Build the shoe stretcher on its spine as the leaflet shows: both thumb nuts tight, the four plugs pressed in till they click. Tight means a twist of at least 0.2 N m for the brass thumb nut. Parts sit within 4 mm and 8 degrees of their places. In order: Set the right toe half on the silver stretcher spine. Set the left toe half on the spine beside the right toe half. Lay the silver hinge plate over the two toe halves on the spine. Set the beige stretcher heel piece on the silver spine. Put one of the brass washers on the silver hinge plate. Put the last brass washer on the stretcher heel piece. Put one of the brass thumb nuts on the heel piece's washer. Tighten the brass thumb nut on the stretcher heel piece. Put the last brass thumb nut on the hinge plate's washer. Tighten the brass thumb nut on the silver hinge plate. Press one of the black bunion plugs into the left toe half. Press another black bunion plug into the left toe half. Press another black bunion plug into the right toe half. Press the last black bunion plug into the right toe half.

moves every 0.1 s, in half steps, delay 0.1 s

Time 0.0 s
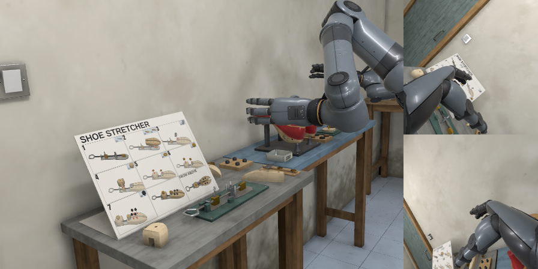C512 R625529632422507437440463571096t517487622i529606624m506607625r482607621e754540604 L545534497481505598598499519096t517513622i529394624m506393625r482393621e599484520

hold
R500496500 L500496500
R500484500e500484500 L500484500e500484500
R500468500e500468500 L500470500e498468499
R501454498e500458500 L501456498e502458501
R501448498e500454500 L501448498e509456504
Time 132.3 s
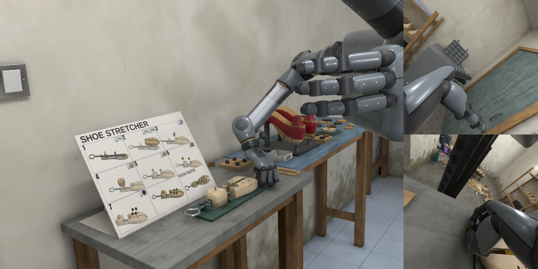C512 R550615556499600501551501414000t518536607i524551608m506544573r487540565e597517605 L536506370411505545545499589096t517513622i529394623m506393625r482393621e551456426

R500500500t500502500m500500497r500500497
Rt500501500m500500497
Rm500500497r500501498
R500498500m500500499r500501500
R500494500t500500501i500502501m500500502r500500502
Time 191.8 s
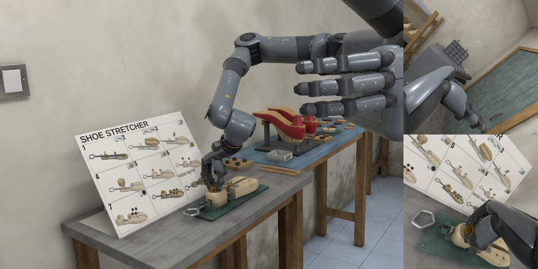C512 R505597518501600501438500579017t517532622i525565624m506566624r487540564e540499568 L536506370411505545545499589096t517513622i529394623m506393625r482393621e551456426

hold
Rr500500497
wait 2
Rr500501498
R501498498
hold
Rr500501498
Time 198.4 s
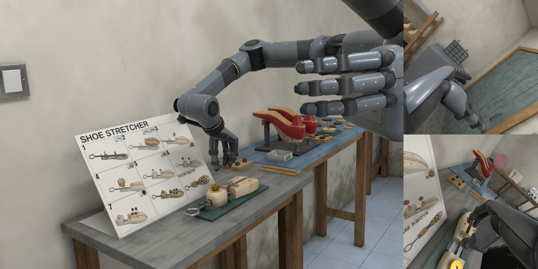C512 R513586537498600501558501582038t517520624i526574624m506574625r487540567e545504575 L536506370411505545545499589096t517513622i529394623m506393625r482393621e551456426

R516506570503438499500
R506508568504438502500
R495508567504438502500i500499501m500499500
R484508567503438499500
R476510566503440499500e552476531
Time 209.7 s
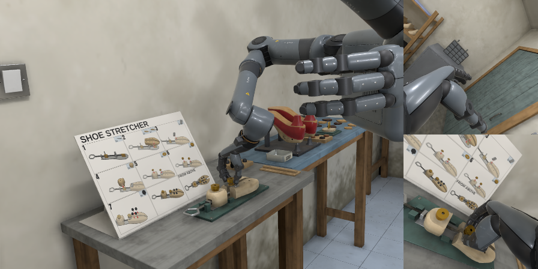C512 R518598533499600502426498567024t518527623i525567624m506568624r487542558e555501586 L536506370411505545545499589096t517513622i529394623m506393625r482393621e551456426

R504498502500410500500t499501500i500499500m500499500
R503498503500436500500t500510497i499492498m500494498r500500499
R499500502498490499500t502523491i499486496m500487496r500500497
R497500501497542501500t500499500i500499500m500501500r500501500
R496500498497580501500t501512496i500494498m500494498r500500499
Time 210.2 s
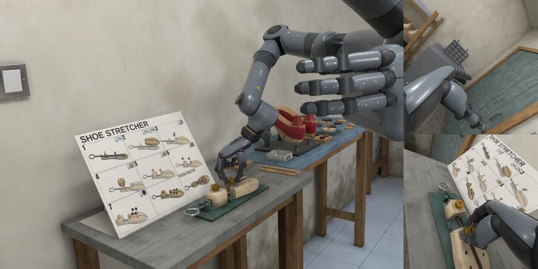C512 R519597533499600502400499509017t517533623i525565624m506568624r487540566e569493595 L536506370411505545545499589096t517513622i529394623m506393625r482393621e551456426

R496500498499602502500t504527489i499487496m500487495r500501498e421536451
R498500499500610500500t506538481i499482493m500481492r500500497
R497500501500612500500t505536482r500500497
R497500501499610502500t505535483m500481492r500500497
R499500502499610502500t505533483i499483494
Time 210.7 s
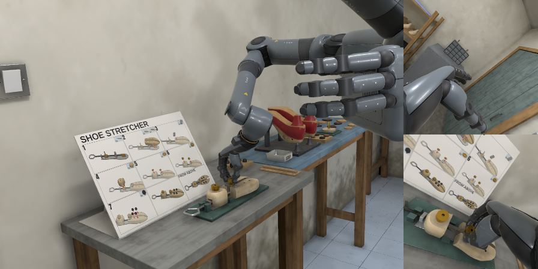C512 R518597533499600501446499584015t517534622i525564624m506568624r487541563e552503583 L536506370411505545545499589096t517513622i529394623m506393625r482393621e551456426

R502500501498610499500t505532485i499484495r500500497
R502500501498608499500t505530486i499485495m500483493e485536478
R504500502497608501500t504528487i499486495r500501497e489516484
R504502502497608501500t504527489i499487496m500484494
R504502500497608501500t504525489m500485494r500501498
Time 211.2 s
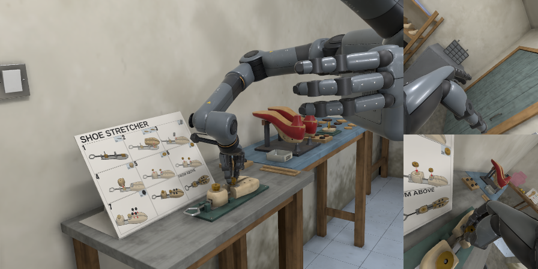C512 R517597534499600502546499589015t517534623i525564624m506568624r487541559e546513576 L536506370411505545545499589096t517513622i529394623m506393625r482393621e551456426

R504502500497608501500t503525490i499488497m500486495r500501499e518520519
R504504502497610501500t503524490i499488496r500501499
R502504501497606503500t502518493i499491497m500490496
R503504499498590504500t500506498i500497499m500496499
R503502497497566501500t500499500i500501500m500501500r500499501
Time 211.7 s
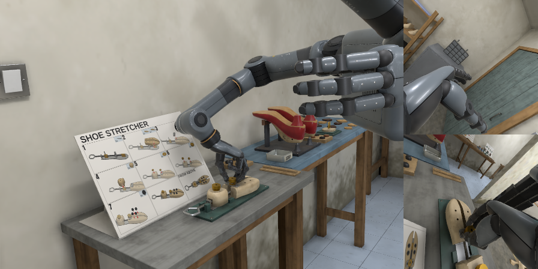C512 R518597535500600502600500507015t518534623i525565624m506568624r486543557e551518581 L536506370411505545545499589096t517513622i529394623m506393625r482393621e551455426

R500502496497512501500t500499500
R498502495499456502500t500499500i500502500m500502500
R498502495500418500500i500502500m500503500
R501502494500398500500t499499499i500504500m500503500
R500500496502388501500m500501500
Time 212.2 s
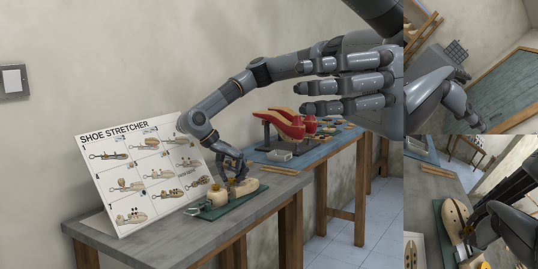C512 R518597534500600501599500511023t518529623i525567624m506570624r487542558e551519581 L536506370411505545545499589096t517513622i529394623m506393625r482393621e551456426

R499500497502386501500t499500499m500498500
R498500499502388501500m500497500
R498500499502388501500e492462494 L499500502
R499498497503388499500i500499500
R501498498503388499500
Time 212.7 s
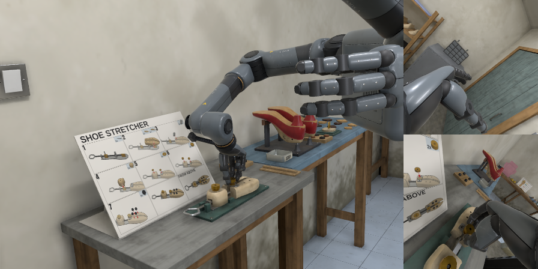C512 R518598533499600501541499591024t517529622i526570624m506569624r487542558e546512576 L536506370411505545545499589096t517513622i529394623m506393625r482393621e551455426

R501500498502390501500i500498500
R502500496502390501500i500498500
R501500498503392499500
R503498499501392498500t500498501m500499500r500498509
R504498500501392498500t500500501i500496500m500501500 L501500498
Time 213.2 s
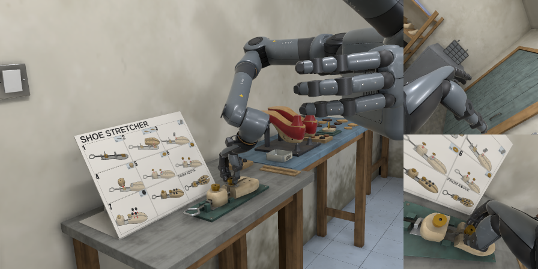C512 R518598533499600502441498581023t517529622i525568624m506569624r487542558e551501582 L536506370411505545545499589096t517513622i529394623m506393625r482393621e551455426

R504498502501394498500m500501500e575454549
R504500502500410500500t500502501i500496500
R503498503500432500500t500503500i500496500
R501498503500462500500t500499500i500501500
R499500502498488499500t501513496i499493498m500493498r500501499
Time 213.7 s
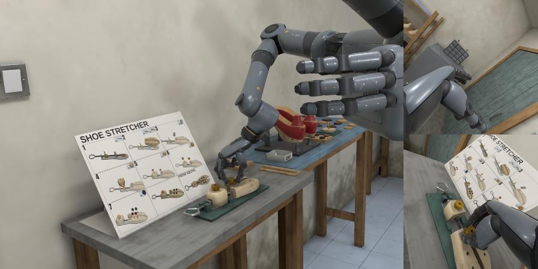C512 R519597533499600502400499505021t517530624i525564625m506570624r487540566e568491594 L536506370411505545545499589096t517513622i529394623m506393625r482393621e551455426

Rt503527489i499486495m500486495r500500497
Rt505537482i498481492m500482492
R499500502500506500500t504532485i499483494m500485494r500500497
R497500501500528500500t502524490i499489496m500486495r500500497
R497500501500556500500t502525489i499489497m500484494r500500497
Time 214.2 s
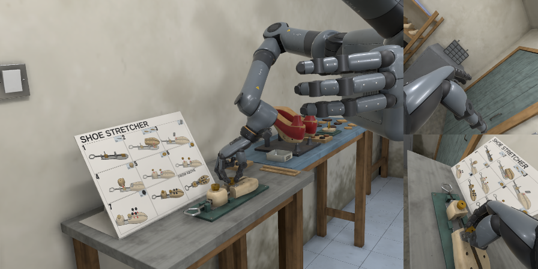C512 R519597533499600501400499501012t518535622i525560623m506568624r487540564e569491594 L536506370411505545545499589096t517513622i529394623m506393625r482393621e551455426

R497500501499582502500t503528488i499489496m500483493r500500497
R496502498499600502500t503530486i499487495m500481492r500500497e425534452
R498502499499608502500t503528488i499488496m500482493
R500500500500610500500t503525490i499490497m500484494r500501498
R503502499498610499500t503522491i499492497m500485494r500501498
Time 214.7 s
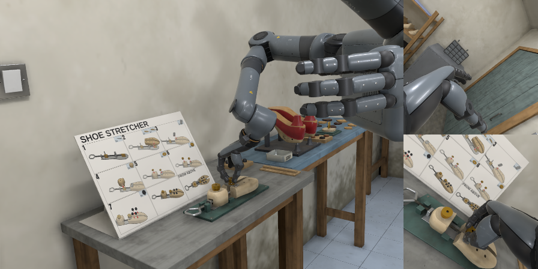C512 R518597533499600501430498571012t517535622i525558623m506568624r487540559e553499584 L536506370411505545545499589096t517513622i529394623m506393625r482393621e551456426

R503502499497608501500t503520493i500493498m500486495
R504502500497608501500t502516494i500494498m500487495r500501499e477536473
R506502501498608499500t502514495i500494498m500487496
R507502499496610498500t501513495i500494498r500502499
R506504496496610500500m500486495
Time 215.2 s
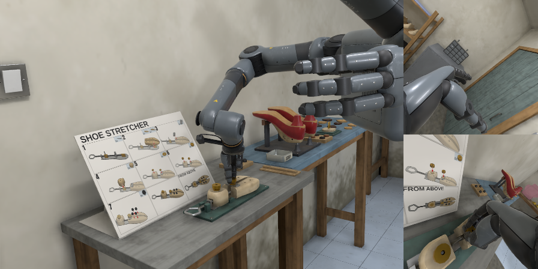C512 R517597534499600503526498597012t517535622i525560624m506569624r487542557e545510576 L536506370411506545545499589096t517513622i529394623m506393625r482393621e551456426

R505506498497608503500t501514495
R503506497497608503500t502516494i500493497m500484494
R502506496495608502500t502519493i499492497m500483494
R502506494495606502500t501515495i500494498m500487496
R502506496497592501500t500505499i500498500m500496499
